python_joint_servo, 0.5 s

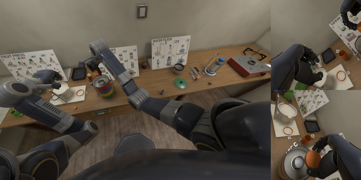R joints -33 60 1 56 6 -79 -10, 586 158 289, 0 0 -100, 73 68 0, 49, tips 14 10 125, 24 73 125, 7 75 125, -10 43 56, -22 41 51. L joints 4 29 29 117 12 -92 -33, 502 351 331, 33 10 -94, -94 1 -33, 27, tips 15 -25 124, 21 -68 125, 4 -68 126, -12 -68 122, -27 -71 109. Torso joints 677. Base. Camera 103 -13 744, 52 -11 -84, -21 -98 0
right.servo_j([-0.582, 1.044, 0.012, 0.975, 0.097, -1.376, -0.169])
right.gripper.move(0.049)
right.move_thumb(0.014, 0.010, 0.125)
right.move_index(0.024, 0.073, 0.125)
right.move_middle(0.007, 0.075, 0.125)
right.move_ring(-0.010, 0.043, 0.056)
right.move_little(-0.022, 0.041, 0.051)
left.servo_j([0.075, 0.508, 0.511, 2.042, 0.217, -1.608, -0.568])
left.gripper.move(0.027)
left.move_thumb(0.015, -0.025, 0.124)
left.move_index(0.021, -0.068, 0.125)
left.move_middle(0.004, -0.068, 0.126)
left.move_ring(-0.012, -0.068, 0.122)
left.move_little(-0.027, -0.071, 0.109)
torso.move(0.677)
base.move(0.000, 0.000, 0.000)

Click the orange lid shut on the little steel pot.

right.servo_j([-0.586, 0.931, 0.009, 0.920, 0.103, -1.193, -0.182])
right.gripper.move(0.034)
right.move_thumb(0.015, 0.020, 0.124)
right.move_index(0.024, 0.070, 0.125)
right.move_middle(0.007, 0.070, 0.124)
right.move_ring(-0.011, 0.043, 0.056)
left.servo_j([0.077, 0.509, 0.511, 2.041, 0.218, -1.609, -0.569])
left.move_index(0.021, -0.069, 0.126)
